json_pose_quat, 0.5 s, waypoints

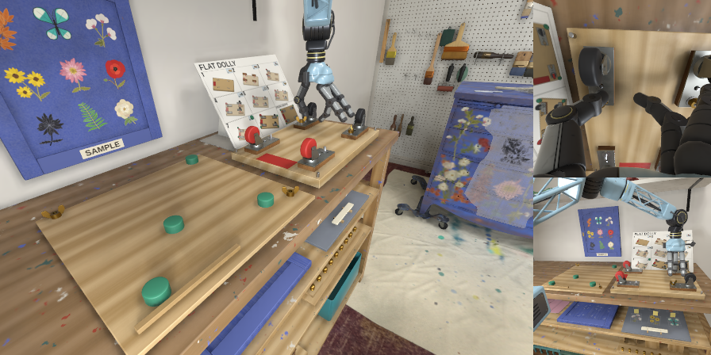R 629 -567 77, -2 -2 -100, -98 21 1, 42, tips 0 -35 176, 30 124 157, 0 30 178, -30 125 157. Base. Camera 357 304 321, 42 -77 -48, -89 -46 -4
{"arm": {"position": [0.629, -0.567, 0.077], "rotation": [0.012, 0.627, -0.779, 0.002], "gripper": 0.042, "thumb": [0.000, -0.035, 0.176], "index": [0.030, 0.124, 0.157], "middle": [0.000, 0.030, 0.178], "ring": [-0.030, 0.125, 0.157]}, "base": [0.000, 0.000, 0.000]}

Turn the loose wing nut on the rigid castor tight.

{"arm": {"position": [0.632, -0.522, 0.075], "rotation": [0.001, 0.530, -0.848, 0.005], "gripper": 0.038, "thumb": [0.000, -0.031, 0.176], "index": [0.030, 0.124, 0.158], "ring": [-0.030, 0.125, 0.156]}}
